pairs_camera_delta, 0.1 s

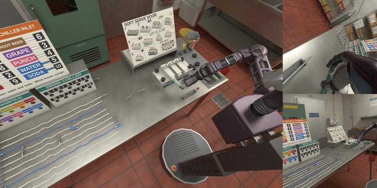R 302 -56 957, -22 22 95, -84 45 -31, 35, tips 12 15 105, 20 63 105, 5 63 105, -8 34 55, -18 33 50. Base. Camera 1703, 4 -52 -86

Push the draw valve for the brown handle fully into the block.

position x=-16 y=-23 z=+13 rotation rx=+0.0 ry=+0.1 rz=-0.1 thumb thumb_x=+0 thumb_y=+0 thumb_z=+0 index index_x=+0 index_y=+0 index_z=+0 middle middle_x=+0 middle_y=+0 middle_z=+0 ring ring_x=+0 ring_y=+0 ring_z=-1 little little_x=+0 little_y=+0 little_z=+0 | base forward=+0 left=+0 turn_left=+0.0
